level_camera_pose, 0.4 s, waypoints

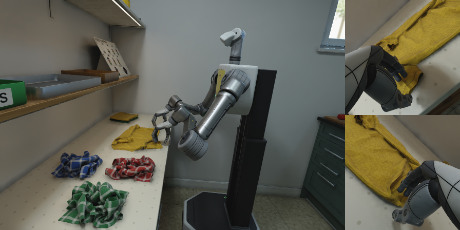R -71 479 1419, -4 100 -1, -99 -4 -14, 37, tips 14 24 134, 25 77 135, 7 77 135, -11 78 131. L -40 479 1130, -5 100 0, 98 5 -19, 37, tips 14 -25 134, 25 -78 135, 7 -78 135, -11 -78 132. Base. Camera 1313, 2 26 97, 100 -7 0
R482620605496600499401496486037t500500500i500500500m500500500r500500500 L490620532495600500598505481037t500500500i500500500m500500500r500500500 B500500500

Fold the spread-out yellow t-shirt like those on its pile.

R482621605496600499401496486038 L490620532496600500598504482037t499501500
